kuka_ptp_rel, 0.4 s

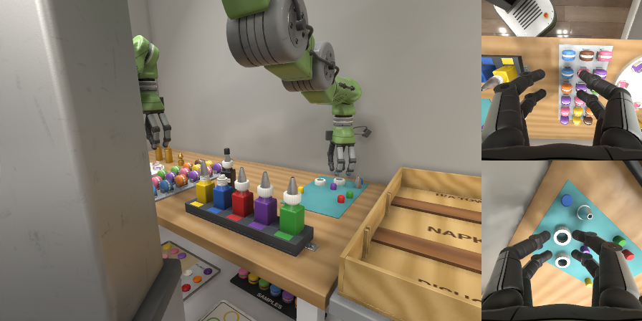R joints 33 29 34 23 148 103 -68, 547 -496 915, 1 0 -100, -100 -6 -1, 32, tips 19 -24 146, 18 24 147, -18 24 147, -18 -25 146. L joints -16 -27 78 66 108 161 -2, 434 99 1045, 0 0 -100, 58 81 0, 52, tips 19 34 146, 18 -34 146, -18 -34 146, -18 34 146. Torso joints 830. Base. Camera -285 -227 1170, 96 8 -25, 7 -100 -4

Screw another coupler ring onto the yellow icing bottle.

R: PTP_REL {A1 -0.10, A2 2.95, A3 -6.27, A4 -0.81, A5 2.48, A6 -5.55, A7 2.56}
R: GRIP(20.5)
R: SET_thumb({thumb_x 0.0, thumb_y 5.2, thumb_z 0.0})
R: SET_index({index_x 0.0, index_y -6.1, index_z 0.0})
R: SET_middle({middle_x 0.0, middle_y -6.1, middle_z 0.0})
R: SET_ring({ring_x 0.0, ring_y 4.9, ring_z 0.0})
L: PTP_REL {A1 0.01, A2 -0.06, A3 0.02, A4 0.05, A5 0.00, A6 0.00, A7 -0.01}
L: GRIP(53.4)
